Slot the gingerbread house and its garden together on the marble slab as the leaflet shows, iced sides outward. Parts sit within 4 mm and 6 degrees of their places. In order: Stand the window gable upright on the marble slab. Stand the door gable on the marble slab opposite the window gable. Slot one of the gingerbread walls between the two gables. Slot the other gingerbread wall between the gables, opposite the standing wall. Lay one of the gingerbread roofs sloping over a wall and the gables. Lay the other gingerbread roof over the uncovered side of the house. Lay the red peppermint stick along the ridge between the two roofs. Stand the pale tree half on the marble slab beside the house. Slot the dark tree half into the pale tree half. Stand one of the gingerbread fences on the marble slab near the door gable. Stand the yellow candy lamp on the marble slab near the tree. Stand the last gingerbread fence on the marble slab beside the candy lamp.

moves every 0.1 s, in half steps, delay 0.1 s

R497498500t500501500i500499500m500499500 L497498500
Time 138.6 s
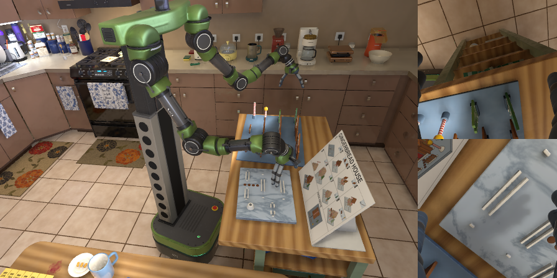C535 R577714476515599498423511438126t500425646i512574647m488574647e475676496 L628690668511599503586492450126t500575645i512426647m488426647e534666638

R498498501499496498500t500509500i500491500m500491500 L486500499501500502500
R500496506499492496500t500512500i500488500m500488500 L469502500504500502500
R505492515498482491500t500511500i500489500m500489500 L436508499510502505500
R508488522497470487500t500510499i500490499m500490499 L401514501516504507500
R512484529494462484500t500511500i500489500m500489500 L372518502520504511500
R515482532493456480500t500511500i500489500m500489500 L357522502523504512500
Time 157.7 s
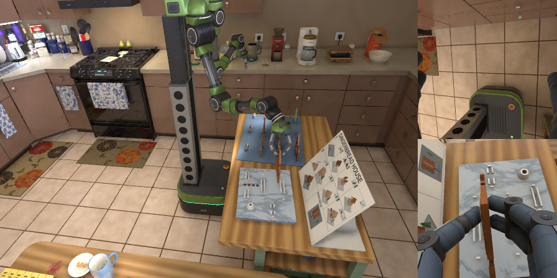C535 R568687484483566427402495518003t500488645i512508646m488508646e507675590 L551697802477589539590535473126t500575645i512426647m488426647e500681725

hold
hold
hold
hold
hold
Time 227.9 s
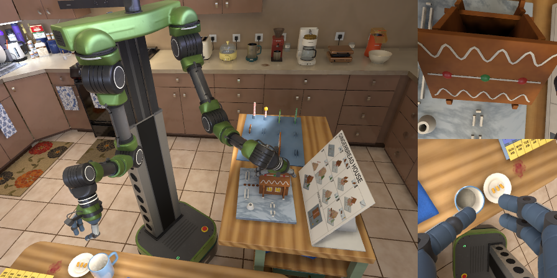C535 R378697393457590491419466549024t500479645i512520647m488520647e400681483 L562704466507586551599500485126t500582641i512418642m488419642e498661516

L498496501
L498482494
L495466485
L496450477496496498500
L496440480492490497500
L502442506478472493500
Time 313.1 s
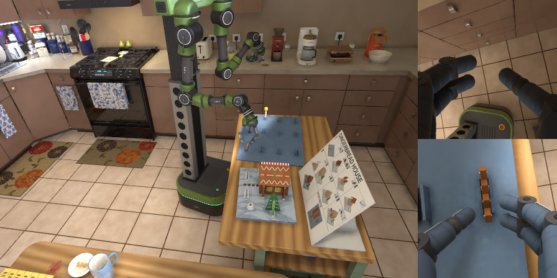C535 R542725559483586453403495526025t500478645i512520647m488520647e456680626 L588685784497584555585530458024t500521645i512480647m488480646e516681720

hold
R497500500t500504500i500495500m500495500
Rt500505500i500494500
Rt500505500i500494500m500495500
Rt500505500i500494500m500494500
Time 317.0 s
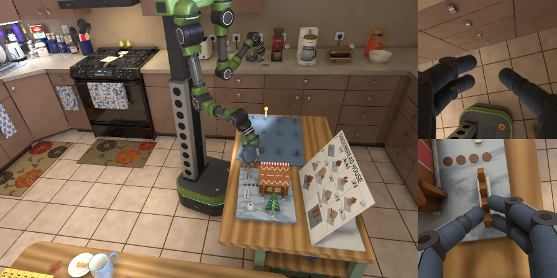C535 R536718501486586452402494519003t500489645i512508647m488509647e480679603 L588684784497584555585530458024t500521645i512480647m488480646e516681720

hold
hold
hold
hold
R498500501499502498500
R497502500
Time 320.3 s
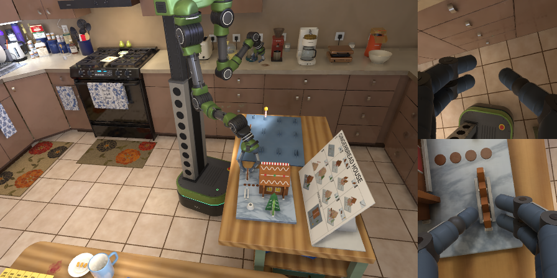C535 R536724500486586451402496521018t500482645i512517647m488517647e480679603 L587684784497584555585530458024t500521645i512480647m488480646e516681720

R500490506
R502476514
R506458529502498499500t500492500i500508499m500508499
R511444546502494499500t500488500i500512499m500512499
R519440565499484498500m500511500
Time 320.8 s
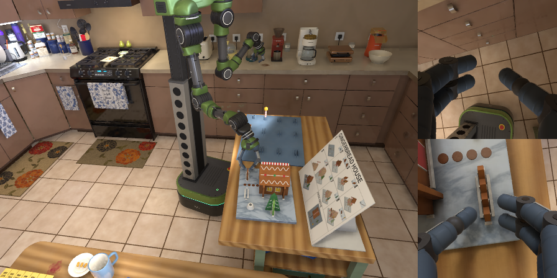C535 R537721502487586451402496520026t500478645i512521647m488521646e479679604 L587684784497584555585530458024t500521645i512480647m488480646e516681720

R527448587499470498500i500506500
R535460602497458497500
R537472611497452497500
R538480612497448497500
R537484611496448495500
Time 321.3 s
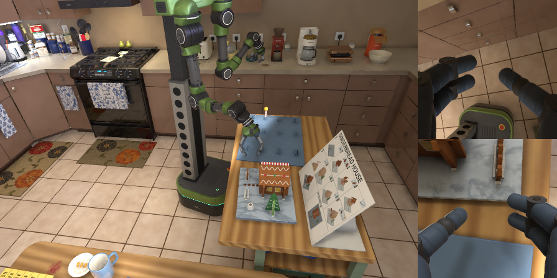C535 R543712519499585448400498498043t500470645i512529646m488529647e474681613 L587684784497584555585530458024t500521645i512480647m488480646e516681720

R536486609496446495500
R536488609496446495500
R536488609497446497500
R536490609497448497500
R534490608496448495500
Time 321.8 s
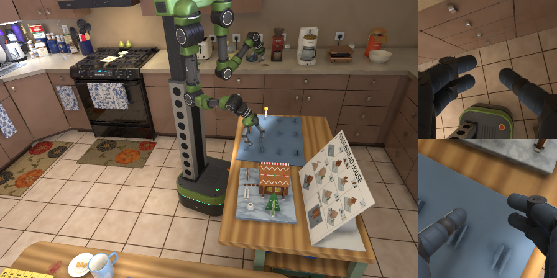C535 R551710540519584449407499464043t500470645i512529646m488529647e467681623 L587684784497584555585530458024t500521645i512480647m488480646e516681720

R533488606498448494500
R533488606498446494500
R533488606498446494500
R532490605498446494500
R530490606498446494500
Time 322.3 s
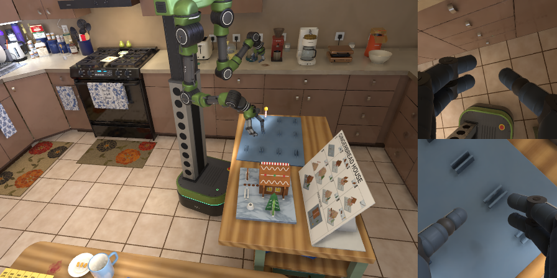C535 R558708560538582457425500434043t500470645i512529646m488529647e460681628 L588684784497584555585530458024t500521645i512480647m488480646e516681720

R529492604496448493500
R530490606498448491500
R528492606498448491500
R526492607498448491500
R522492608497448490500
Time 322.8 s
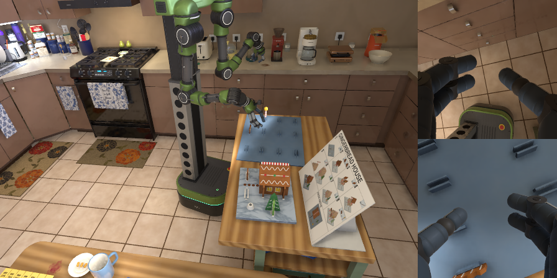C535 R565706581554579471451501413043t500470645i512529646m488529647e456680629 L588685784497584555585530458024t500521645i512480647m488480646e516681720

R517492609495448488500
R513492610497448487500
R510492613497448487500
R507494615495448485500
R504496615495448485500
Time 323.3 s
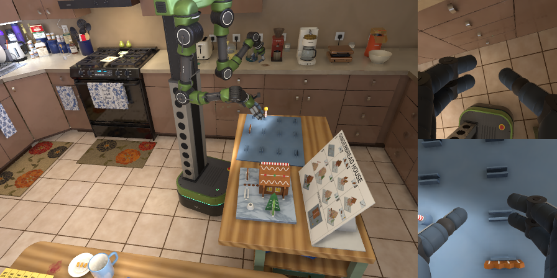C535 R569705602567574489484501401043t500470645i512529646m488529647e453680629 L588685784497584555585530458024t500521645i512480647m488480646e516681720

R503498614495448485500
R501496612497450484500
R502496601497454484500
R499496582497464487500
R500496555498474491500
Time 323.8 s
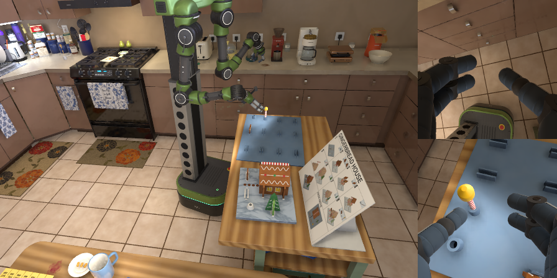C535 R570704624574566510516497401043t500470645i512529646m488529647e450679626 L588685784497584555585530458024t500521645i512480647m488480646e516681720

R499496533
R499498514
hold
hold
hold
R510510499
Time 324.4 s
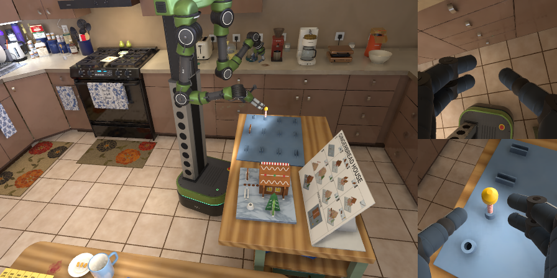C535 R570704630575564516524496403043t500470645i512529646m488529647e450679625 L588685784497584555585530458024t500521645i512480647m488480646e516681720

R524522500
R537532503
R544538505502500499500
R541536504
R536532506
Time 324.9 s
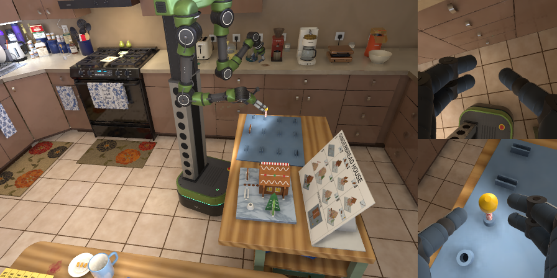C535 R575709630575564516524496403043t500470645i512529646m488529647e454680624 L588685784497584555585530458024t500521645i512480647m488480646e516681720

R522520505
hold
hold
Rt500504500i500496500m500496500
R497500500i500495500m500495500
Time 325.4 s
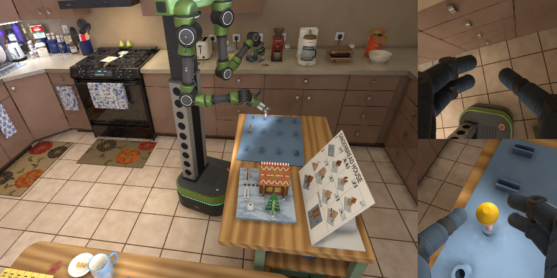C535 R580712631575564517524497403043t500470645i512529646m488529647e458681623 L588685784497584555585530458024t500521645i512480647m488480646e516681720

Rt500504500m500495500
Rt500504500i500495500m500495500
Rt500504500i500495500m500495500
Rt500504500m500495500
Rt500504500i500495500m500495500
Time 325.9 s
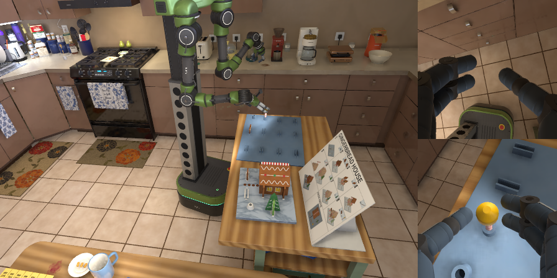C535 R580712631575564517524497403029t500476645i512522646m488522647e458681623 L588685784497584555585530458024t500521645i512480647m488480646e516681720

Rt500504500i500496500m500495500
Rt500504500i500495500m500495500
Rt500504500i500495500m500495500
Rt500504500i500495500m500495500
Rt500499500i500495500m500500499
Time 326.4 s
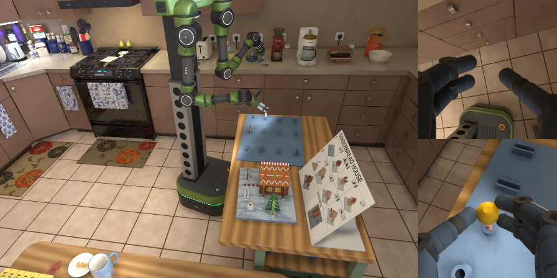C535 R580712631575564517524497403018t500481645i512516647m488516647e458681623 L588685784497584555585530458024t500521645i512480647m488480646e516681720

Rt500503499i500498499m500498499
Rt500506498i500497498m500496498
Rt500505498i500500499m500497499
Ri500498499
hold
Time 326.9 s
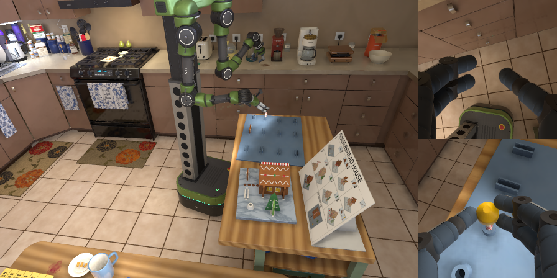C535 R580712631575564517524497403017t500482645i512516646m488516646e458681623 L588685784497584555585530458024t500521645i512480647m488480646e516681720

Ri500497499
hold
Rm500496499
hold
R497496500t500504499
R497486500
R497472500i500496499
R497458500
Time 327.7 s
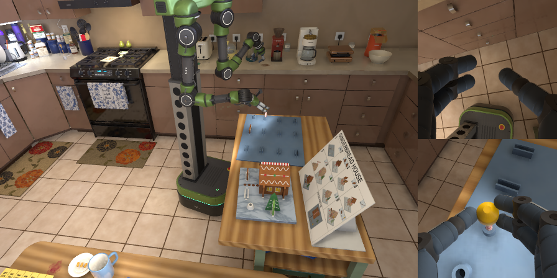C535 R579711631575564517524497403017t500482645i512515646m488515647e458681623 L588685784497584555585530458024t500521645i512480647m488480646e516681720

R497448497
R492450478500504500500
R485456452500512500500t500505499
R476466417500520500500
R469474387500528500500m500496499
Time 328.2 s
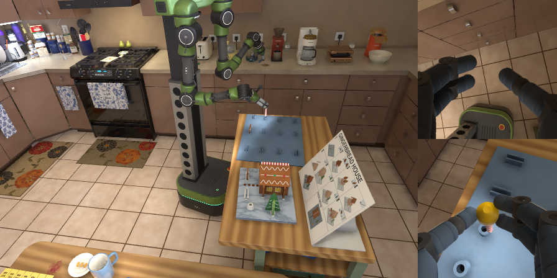C535 R579703627575564514521497402017t500482645i512515646m488515646e458681623 L588685784497584555585530458024t500521645i512480647m488480646e516681720

R463480368500532500500
R459486361498536501500
R458488356498536501500
R457492355498536501500
R457494355498536501500
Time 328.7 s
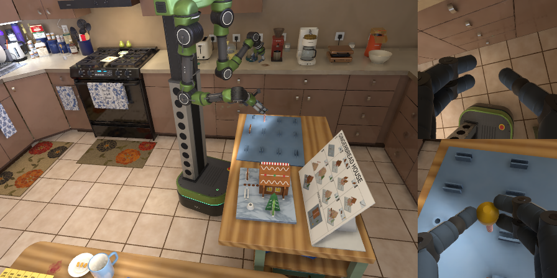C535 R572699602576565499501497400017t500482645i512515646m488515647e456680627 L587684784497584555585530458024t500521645i512480647m488480646e516681720

R457494355498538501500
R457494355498538501500
R454494355497538500500
R454492355499536498500
R453492356499536498500
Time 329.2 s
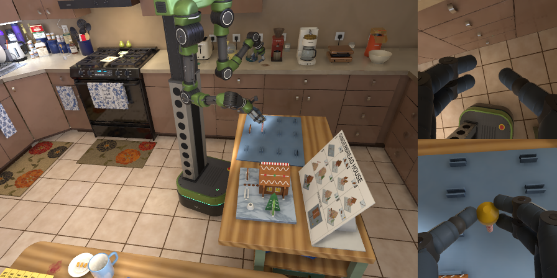C535 R564698574574565480477496403017t500482645i512515646m488515647e460681629 L588685784497584555585530458024t500521645i512480647m488480646e516681720

R453492356500536500500
R453492356498536501500
R451492357498536501500
R451492357497534500500
R448492357497534500500
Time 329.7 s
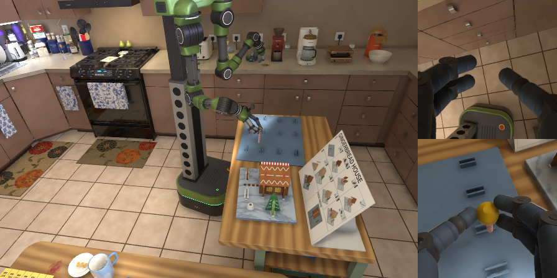C535 R555697546567565464456496410017t500482645i512515646m488515647e467681623 L588684784497584555585530458024t500521645i512480647m488480646e516681720

R448492357499534498500
R448492357500534500500
R448492357500534500500
R448492360500534500500
R447492358499534498500
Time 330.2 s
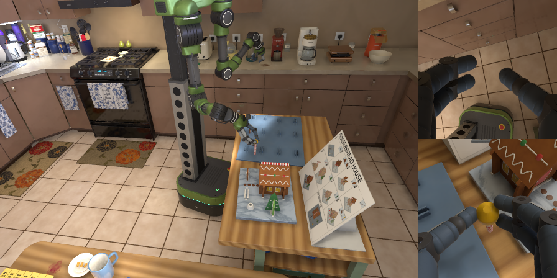C535 R546696518558564450437496422017t500482645i512515646m488515647e472681612 L588684784497584555585530458024t500521645i512480647m488480646e516681720

R450492359499534498500
R451492357500534500500
R454494358498534501500
R458494356498534501500
R463498355498534501500
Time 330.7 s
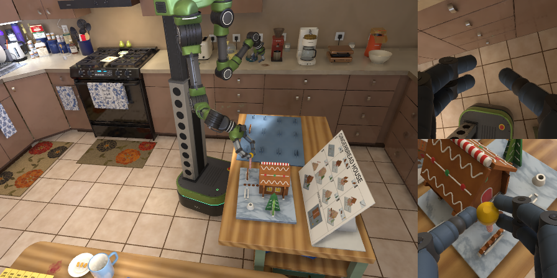C535 R537695490546564439422497438017t500482645i512515646m488515647e475678596 L587684784497584555585530458024t500521645i512480647m488480646e516681720

R470502354500534500500
R480508354500534500500
R488514354500534500500
R498522362500534500500
R505528377498530501500
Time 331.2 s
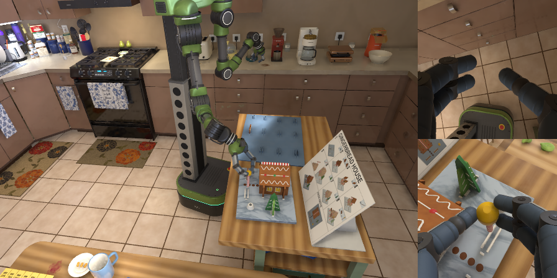C535 R532697462531564430410497456017t500482645i512515646m488515647e478671578 L587684784497584555585530458024t500521645i512480647m488480646e516681720

R507534413498522501500
R505536448498514501500
R503528479
hold
hold
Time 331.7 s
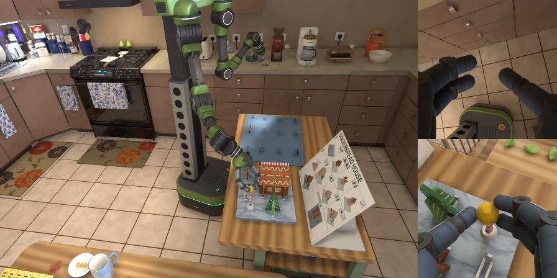C535 R532703447522564427405496468017t500482645i512515646m488515647e482663566 L587684783497584555585530458024t500521645i512480647m488480646e516681720

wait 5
R498496504
hold
hold
hold
R501500502500500497500
R500502500500498497500
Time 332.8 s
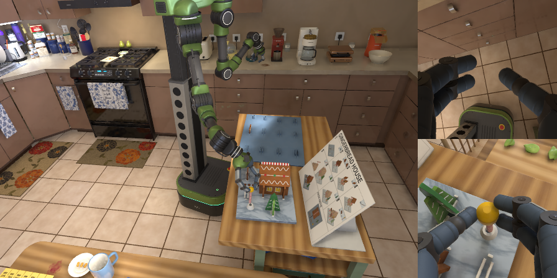C535 R532703447522564427405496468017t500482645i512515646m488515647e482663566 L587684784497584555585530458024t500521645i512480647m488480646e516681720

R500506500
R500506500500498497500
R498510501
R500514503
R500516503
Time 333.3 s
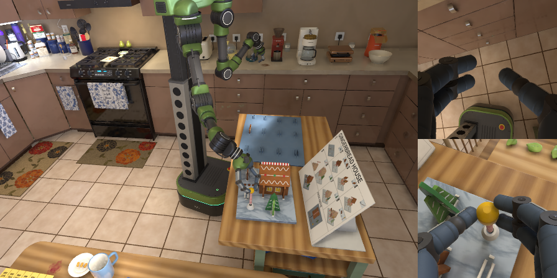C535 R533705447524564427406498467017t500482645i512515646m488515647e482663566 L587684784497584555585530458024t500521645i512480647m488480646e516681720

R500516503
R498516501
R498516501
R498514501
R498512501
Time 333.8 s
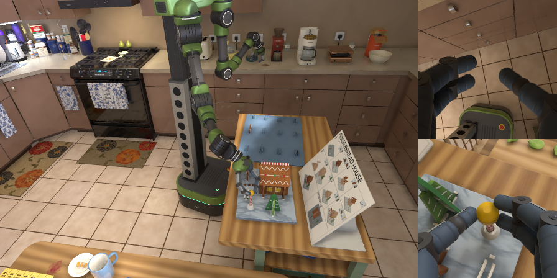C535 R533708447524564427406498467017t500482645i512515646m488515647e482662565 L587684784497584555585530458024t500521645i512480647m488480646e516681720

hold
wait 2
R498498504
hold
hold
Rt500504499i500497499m500497499
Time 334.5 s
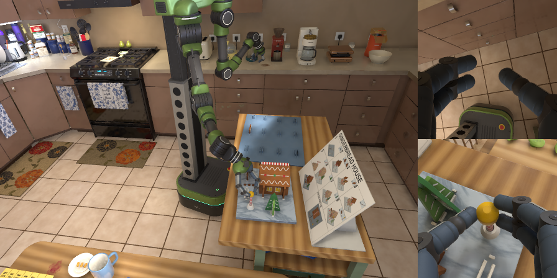C535 R533710447524564427406498467017t500482645i512515646m488515647e482662565 L587684784497584555585530458024t500521645i512480647m488480646e516681720

Rt500501500i500499500m500499500
Rt500499500i500501500m500501500
Rt500498500i500502500m500502500
Rt500497500i500504500m500504500
Rt500496500i500505500m500505500
Rt500491500i500510500m500510500
Rt500493500
hold
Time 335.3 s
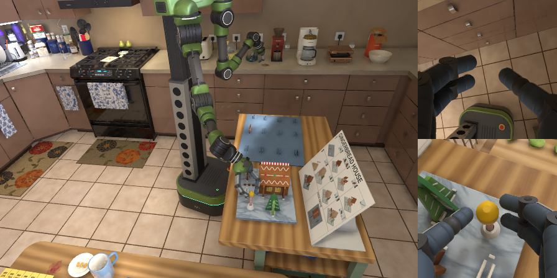C535 R533710447524564427406498467032t500474646i512523647m488523647e482662565 L587684784497584555585530458024t500521645i512480647m488480646e516681720

Ri500503500
R498496504 L500500500t500501500i500499500
R496486514 L500502487498506501500
R491476529 L500504469497514503500
R481462548501502502500 L501510443494526505500
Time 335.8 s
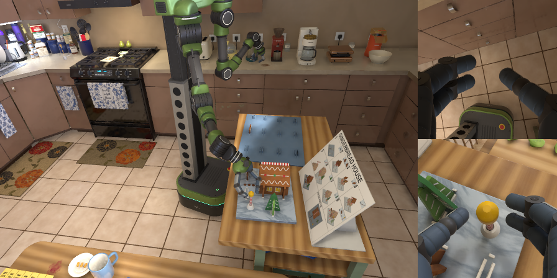C535 R533709448524564427406498467039t500471646i512527647m488527647e482663565 L588684783498584555585531457025t500522645i512480647m488480646e516681720

R468456567504504502500 L500514421492536507500
R448456584510510505500 L502518404491544508500
R430462600515516508500 L505516395491548508500
R415472610519524513500 L505516390489550509500
R406480615522528513500 L507514388489550509500
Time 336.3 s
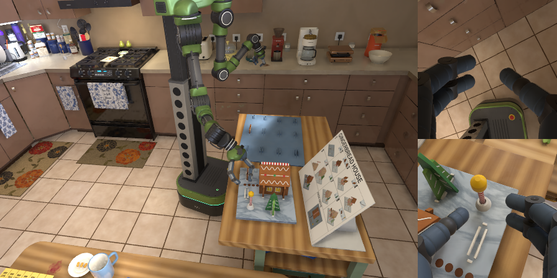C535 R525702461519568429404497472039t500471646i512527647m488527647e479671578 L589687766507586550570532436025t500522645i512479647m488480646e510681716

R405486616523530514500 L504514388488552508500
R402488616524532516500 L503516390488552508500
R402490616526532515500 L500516389488552508500
R402490616526532515500 L500516392488552508500
R402490616526534515500 L498516391488550508500
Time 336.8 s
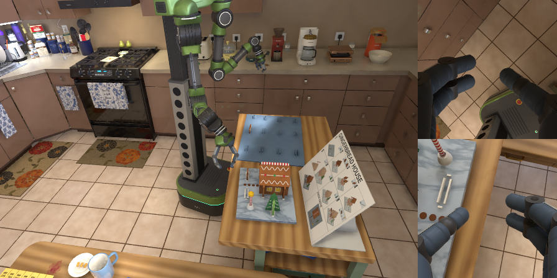C535 R506700483499579439401491490039t500471646i512527647m488527647e474678595 L590690744518590540543530415025t500522645i512479647m488480646e503680716

R403490618527534516500 L498518391488552508500
R405488619526534518500 L497518392490552506500
R406488618526534518500 L495518393490552506500
R406488618526534518500 L492518393490552506500
R406488618527536516500 L490518393490550506500
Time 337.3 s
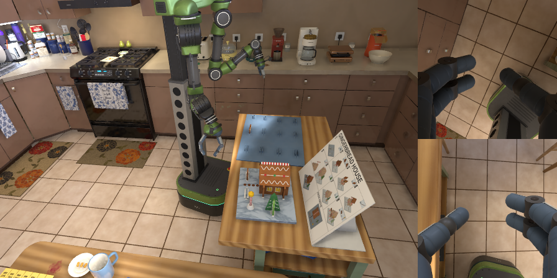C535 R488698506479587455402481509039t500471646i512527647m488527647e471681609 L590693723525593528510526404025t500522645i512479647m488480646e500680718

R408490616527536516500 L487518393488552505500
R411490614526534515500 L484518392488552505500
R426492595522528513500 L481520395487552503500
R442492574516522510500 L478520395487552503500
R464494544509514508500 L475520397489552502500
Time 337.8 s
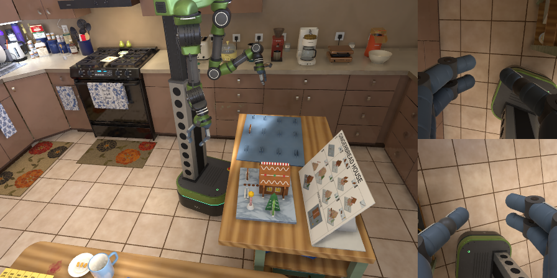C535 R471696527463590475408469525039t500471646i512527647m488527647e469681620 L588697702529595512476519405025t500522645i512479647m488480646e500680722

R480496523 L471520399489552502500
L468522398489552502500
L465522398487552500500
L464522399487552500500
L462522401487552500500
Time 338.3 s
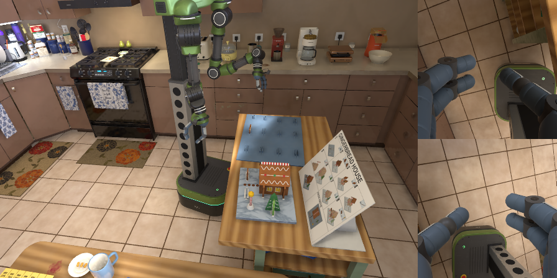C535 R468696531460589480410466529039t500471646i512527647m488527647e469681623 L582701682529596495445513417025t500522645i512479647m488480646e501680725

L462522401487552500500
L461522399487552500500
L461522399486552499500
L458522399486550499500
L456522400486550499500
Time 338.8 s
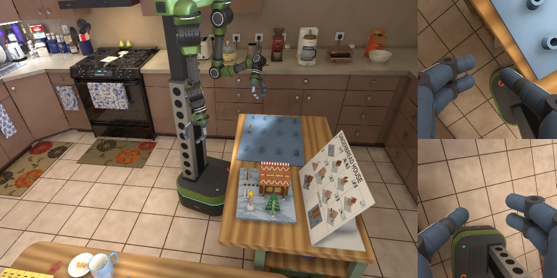C535 R468696531459589480410466529039t500471646i512527647m488527647e469681623 L575706662525595479420507440025t500522645i512479647m488480646e505681726

L456522400487552500500
L455522399487552500500
R500500503 L457522397487552500500
L455522399486552499500
L454522397486552499500
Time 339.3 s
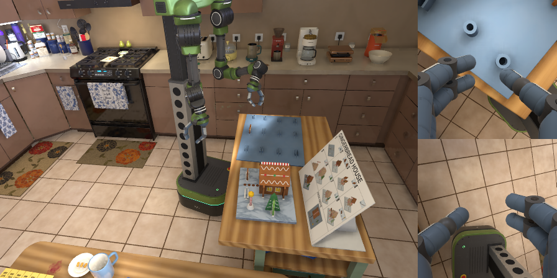C535 R468696531459589480410466529039t500471646i512527647m488527647e469681623 L567710641515592464405504470025t500522645i512479647m488480646e512681723

L454522397487552498500
L451522397489550499500
L452520399489550499500
L455518404487548500500
L462514419489540499500
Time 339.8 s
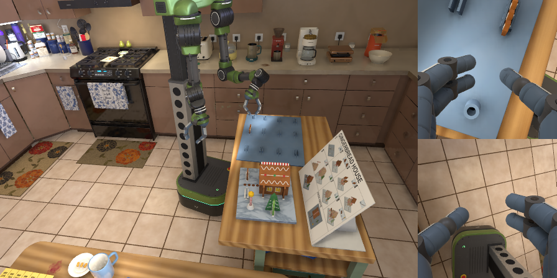C535 R468696531459589480410466529039t500471646i512527647m488527647e469681623 L558715621502589454400504502025t500522645i512479647m488480646e521681714

L469510437492532499500
L480506462494520500500
hold
L495500494497504500500
hold
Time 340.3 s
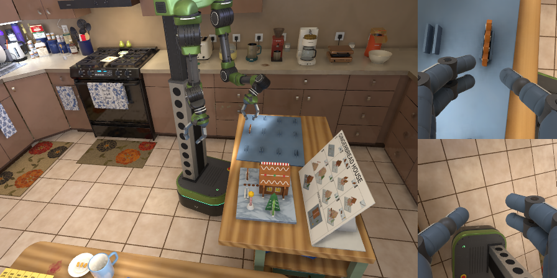C535 R468696531460589480410466528039t500471646i512527647m488527647e469681623 L553717611494587451402505520025t500522645i512479647m488480646e526680706

hold
hold
L500512494
L501524486
L502536477
L501542473499500498500
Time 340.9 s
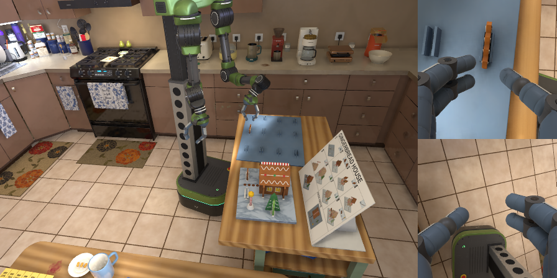C535 R468696531460589480410466528039t500471646i512527647m488527647e469681623 L553718610494587450402505520025t500522645i512479647m488480646e526680705

L499542474
L497536479
L497524487
hold
hold
